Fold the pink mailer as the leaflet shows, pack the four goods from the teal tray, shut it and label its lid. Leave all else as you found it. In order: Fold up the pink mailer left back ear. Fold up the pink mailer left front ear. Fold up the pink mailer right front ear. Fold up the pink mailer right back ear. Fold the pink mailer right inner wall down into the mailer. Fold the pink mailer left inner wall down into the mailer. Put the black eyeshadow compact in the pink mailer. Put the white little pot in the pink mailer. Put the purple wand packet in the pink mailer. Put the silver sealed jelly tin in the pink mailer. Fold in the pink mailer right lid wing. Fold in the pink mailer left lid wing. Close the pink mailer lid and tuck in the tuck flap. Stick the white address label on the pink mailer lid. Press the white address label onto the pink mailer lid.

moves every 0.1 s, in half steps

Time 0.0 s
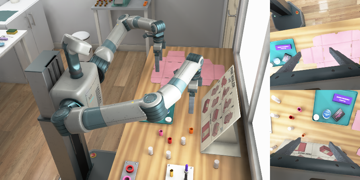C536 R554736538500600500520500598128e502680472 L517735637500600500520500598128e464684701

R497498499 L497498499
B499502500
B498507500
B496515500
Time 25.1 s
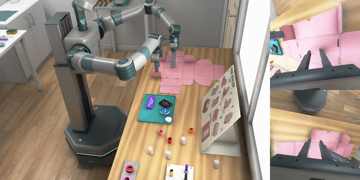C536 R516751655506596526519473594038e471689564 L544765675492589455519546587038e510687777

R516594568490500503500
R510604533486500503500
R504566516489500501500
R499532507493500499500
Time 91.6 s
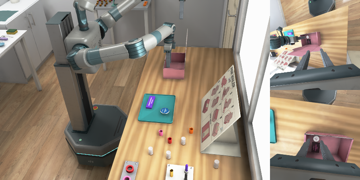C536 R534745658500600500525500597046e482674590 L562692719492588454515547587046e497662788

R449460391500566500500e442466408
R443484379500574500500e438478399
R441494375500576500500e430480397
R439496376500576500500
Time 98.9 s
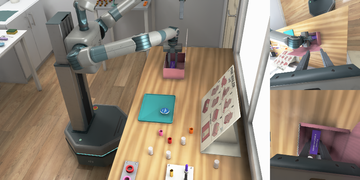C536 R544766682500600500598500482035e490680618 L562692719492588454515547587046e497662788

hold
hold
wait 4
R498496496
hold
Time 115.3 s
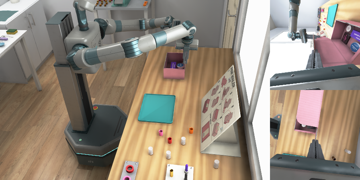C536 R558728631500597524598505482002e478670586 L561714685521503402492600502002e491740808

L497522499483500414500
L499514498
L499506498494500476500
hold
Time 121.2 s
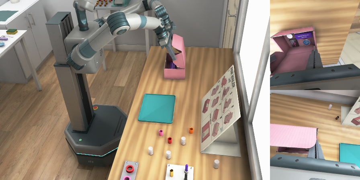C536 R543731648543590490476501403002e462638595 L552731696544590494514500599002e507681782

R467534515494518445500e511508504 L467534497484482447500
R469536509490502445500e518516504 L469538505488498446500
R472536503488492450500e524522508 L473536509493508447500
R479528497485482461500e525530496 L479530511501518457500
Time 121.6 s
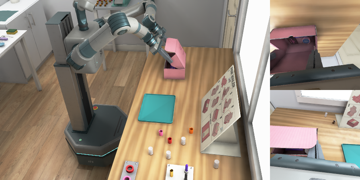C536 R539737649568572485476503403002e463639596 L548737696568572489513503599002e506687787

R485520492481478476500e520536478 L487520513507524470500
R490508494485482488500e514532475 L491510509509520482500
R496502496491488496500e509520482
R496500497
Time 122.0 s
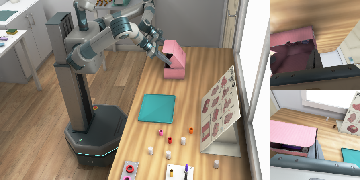C536 R537739648574566487485498401002e465644592 L547739698574566485521498598002e505690792

R499498498
L497500499
hold
R499498498498500501540
R499498498498500501540
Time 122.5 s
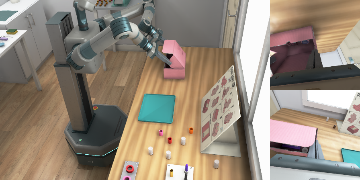C536 R537739648575565488486497401009e465644592 L547739698574566485522497598002e505690792

R499498498500502500540
R498498501500502500525
hold
hold
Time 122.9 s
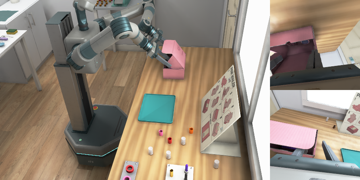C536 R537739648574566487485497401065e466644592 L546739698574565485522497597002e505690792

R493500499
R462510499501498502500
R427522497501496506500e494500488
R414522467503496514500e471494456
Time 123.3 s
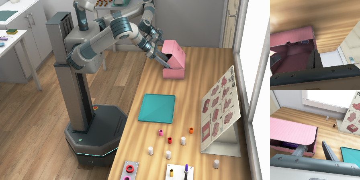C536 R533741648574566487486497401065e465644592 L546739698574565485522497597002e505690792

R423510432502496521500e449500412
R449490405497488530500e425508370
R471474398489472537500e408504367
R495458424482454536500e412492401
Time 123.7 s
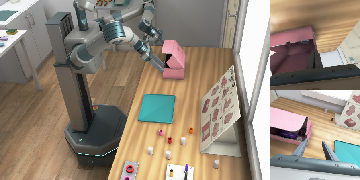C536 R524741636564576490492494400065e455644576 L546739698574565485522497597002e505690792

R509450460476440532500
R519444488474432529500
R522444500471426526500e485510474
R523442502471424526500e511544465
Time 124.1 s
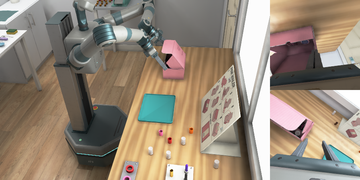C536 R526733631552585499527482405065e446641568 L546739698574565485523497597002e505690792

R525442501469420527500e536576461
R524440499466414531500e556588474
R525436501465410533500e564568503
R527432504464406534500
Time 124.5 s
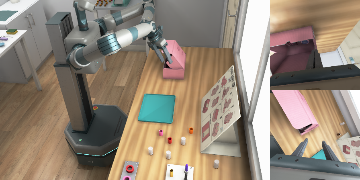C536 R530724631537593503568475431065e452653563 L546739698574565485523497597002e505690792

R529434526464408534500
R533440555466414531500
R532456589473432523500
R530476617484458513500
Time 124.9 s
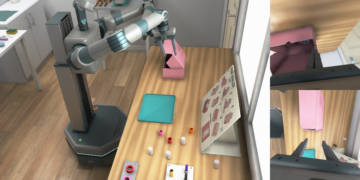C536 R536714637520598499595481474065e464653577 L546739698574566485523497597002e505690792

R526494635492480506500e563492629
R523504643
R521518630
R515540609
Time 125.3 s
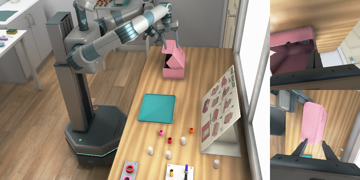C536 R540714659516599497597483483065e473652596 L546739698574566485523497597002e505690792

R510544573
R505532540
hold
hold
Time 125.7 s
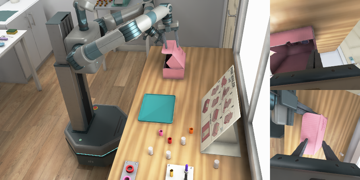C536 R541719668516599496597483483065e477654604 L547739698574565485523497597002e505691793

hold
hold
L496498497501500502514
hold
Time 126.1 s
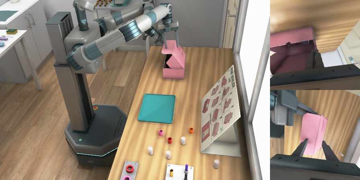C536 R542720668516599497597483483065e477654604 L546739698574565484523497597016e504691793

L498496496
hold
R496502497 L489498501
R495502503501504497500 L455510509502502504500
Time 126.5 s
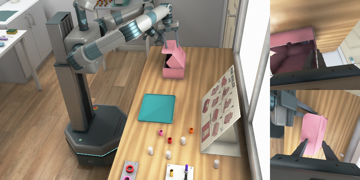C536 R542720668517599497597483483065e477654604 L546739698574565485523497597016e505691793

R492504506499508498500 L426520526503504510500
R489506505500508500500 L430518560506504521500
R489506505500506500500 L463510586506502535500
R492508502 L523508576500504554500
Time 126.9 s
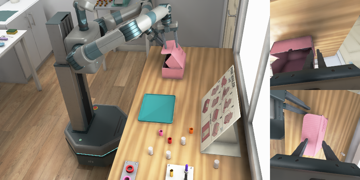C536 R540721669517599496596483479065e477654605 L537742707566574485525497597016e501691799

R494510501 L571508547491506567500e464498557
R495510498 L601510514483508572500
R495510498 L614508494477508570500
R495508498 L607506486477508565500
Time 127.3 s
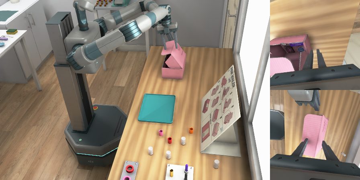C536 R540723670517599496596483479065e477654604 L553744711532592477527515595016e497691805

R495508498 L599506483478508558500
R495506498 L593504484480506553500
R495506498 L579504483481506548500
L569504481485504541500
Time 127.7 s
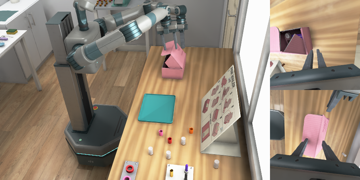C536 R540724670517599496596483479065e477655604 L567745709503594466523532592016e505695793

R495504498 L560504481488504538500
R495504498 L555504481489504535500
R495506498 L544508458490504530500
R495508498 L523516421492502524500
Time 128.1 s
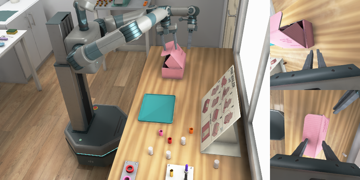C536 R539724670517599496596483479065e477655604 L576746704484590460518543589016e512698775

R495508498 L500526386495502516500e527514372
R495508498 L482530363
R495508498 L471532355
R496510500 L465532352
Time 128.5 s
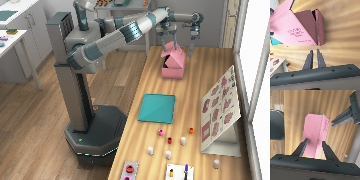C536 R539726670517599496596483479065e477655603 L574751684478588459516545588016e516700758

R496510500 L456530361
R497510499 L447522377e505514444
R501516497 L449514409e504508464
R507530496 L463506445
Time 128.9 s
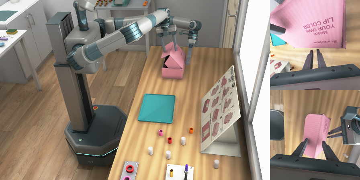C536 R539728670516599496596483479065e478656603 L567755666479589459516544588016e517702749

R517540494
R526548494
R524552494
R510558497e514528502
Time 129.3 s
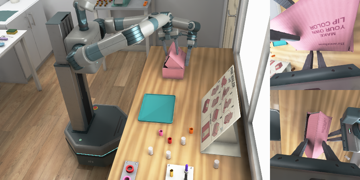C536 R542735669516599496596484479065e480660603 L566755663479589459516545588016e517702748

R496556500501500502500
R485550501502500508500
R481546503505500520500 L505492513
R481544503507500532500 L520482535501500502500
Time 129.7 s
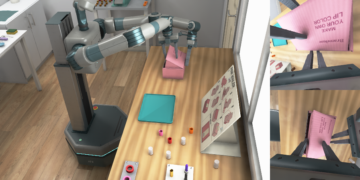C536 R540742670512599498597488478066e482663603 L566755664479589459516545588016e517702748

R483544502508500538500 L533466564
R485546501508498543500 L536448589
R486542503507498537500 L533436609
R489538501 L528428622e491460549
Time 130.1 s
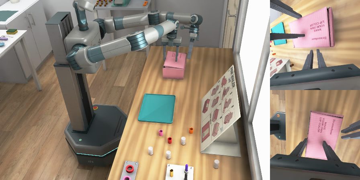C536 R538746670495600501597506478069e485671605 L572747678478588459516545588016e516700752

R491514500501500511500 L524428618501510497500
R493470499498500492500 L515430605502528490500
R489436483494500474500 L504438579503550485500
R485402452493500459500 L495450552505566479500
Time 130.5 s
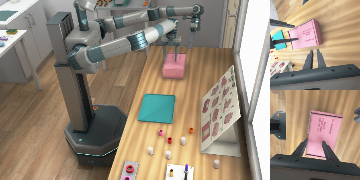C536 R538743669499600500598501478065e485670604 L575737694477590463532543584016e515693757

R477392415491500455500e425402410 L487462527506576477500
R470398383492500457500e412410388 L485472510507580474500
R463420360491502464500 L485480501507582474500
R458446342494504474500 L487484497507582474500
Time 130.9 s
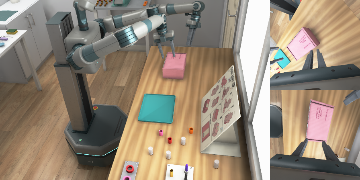C536 R534728651522597495595477479065e471655588 L573732696476594476570534563016e515688751

R452466329495504482500 L486484494507582474500
R450480321496504488500e398508357 L487486491507582474500e494478476
R448486318497504490500e394518361 L486484489507582474500e495478485
R446488319495506491500e388526368 L488484490505582475500e495478491
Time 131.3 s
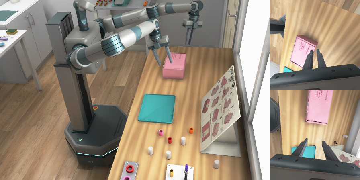C536 R526725623530595493592469477065e455654565 L572730695482598489594520527016e514684748

R446488319495506491500e385536375 L488484490505582475500
R446488319495506491500e380544384 L490486489505582475500
R446488319496506493500e376550392 L490486489505582475500
R446488319496506493500e376558401 L490484489505582475500
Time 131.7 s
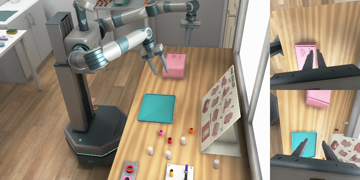C536 R518723594534593490590464475065e435660545 L571728693493600498598507483016e513681749

R446488319495506491500e377564412 L491486491505568479500
R447488321495506491500e377570421 L495490494502544486500
R446488319495506491500e378572432
R448488318495506491500e383574443 L498498501
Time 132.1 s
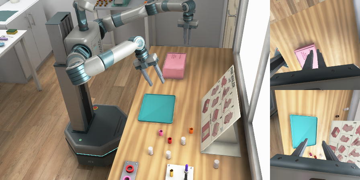C536 R510721566539591488587459473065e414670531 L570727692500600500592500460016e513680752

R449488320495506491500e391576452 L497498504500502500500
R447488321495506491500e400576461
R447488321495506491500e409572470
R446488319495506491500
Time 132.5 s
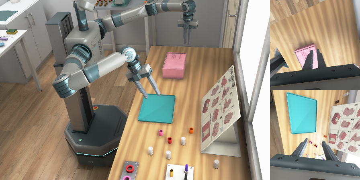C536 R502720537543589486584455471065e397683524 L570727692500600500591500459016e513680752

R448488318494506492500
R448488318495506491500 L498500501
R448486318495506489500
R446486319495506489500
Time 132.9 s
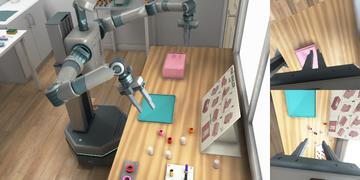C536 R495718508547587483581450470065e386693522 L570727691500600500591500460016e513680752

R446486319495506489500
R446484319494506492500 L497498504
R449484320495506491500
R449484320495506491500e505490502
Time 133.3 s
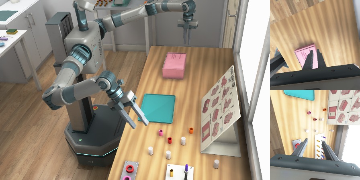C536 R486717479551584481578446469065e381698521 L570727692500600500591500460016e513680752

R457486349495506491500e510484502
R471488403
R485490454
hold
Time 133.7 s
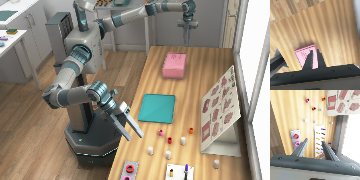C536 R482716464553582479576443468065e382696521 L570727692500600500591500460016e513680752

hold
hold
hold
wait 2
R501494506 L498498505
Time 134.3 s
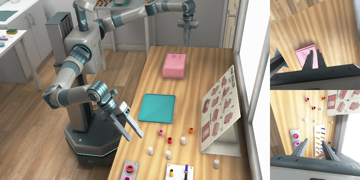C536 R482716463553582478575443468065e382696521 L570727692500600500591500460016e513680752

hold
R501494506
hold
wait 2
B500499500
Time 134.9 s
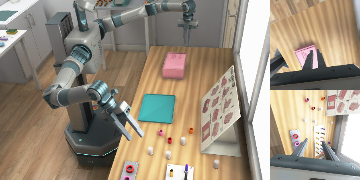C536 R482715464553582478575443468065e382696522 L570727692500600500591500460016e513680752

B499495502
B498488504
B497479507
L496498497 B496471509
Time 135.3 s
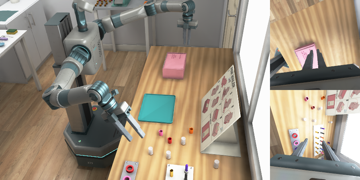C536 R483715461553582478576443469065e383696517 L568727690500600500592500461016e511680749

B495463512
B494456514
B493451516
B493446518
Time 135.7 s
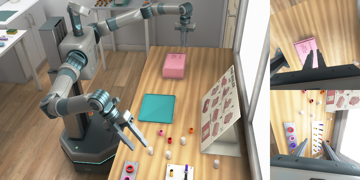C536 R487715448554582481577443472065e384696500 L563727680500600500593500464016e503680737

B493441520
B492436521
B491433522
B491431522
